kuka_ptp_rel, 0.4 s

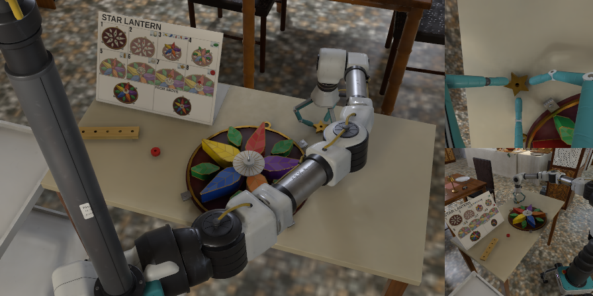R joints 84 72 -91 44 -84 79 31, 517 -703 -7, 0 0 -100, -50 86 0, 46, tips 0 -29 167, 26 15 167, -26 14 167. Torso joints 293. Base. Camera -441 -74 1304, 60 -19 -78, -34 -94 -4

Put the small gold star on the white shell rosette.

PTP_REL {A1 -0.85, A2 -0.33, A3 0.05, A4 -0.44, A5 0.42, A6 -0.70, A7 -0.19}
GRIP(46.2)
